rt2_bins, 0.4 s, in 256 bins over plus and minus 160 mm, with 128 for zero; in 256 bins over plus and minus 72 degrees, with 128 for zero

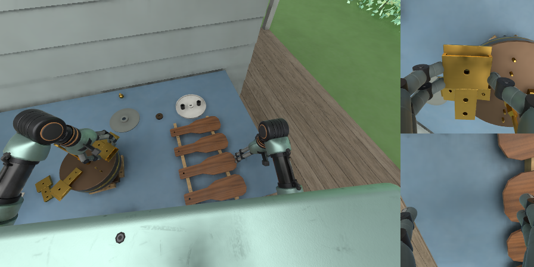R 358 -270 79, 0 0 -100, 0 100 0, 126, tips 0 -75 146, 12 74 147, -12 74 147. L 401 329 203, 17 -8 -98, -75 64 -19, 52, tips 0 34 145, 12 -35 146, -12 -35 147. Base. Camera 119 -6 750, 50 -5 -87, -10 -99 0

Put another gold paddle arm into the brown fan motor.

0 128 128 128 128 128 128 0 128 128 128 128 128 128 128 128 128 74 134 103 138 139 135 181 128 128 128 128 128 128 128 128 128 128 128 128
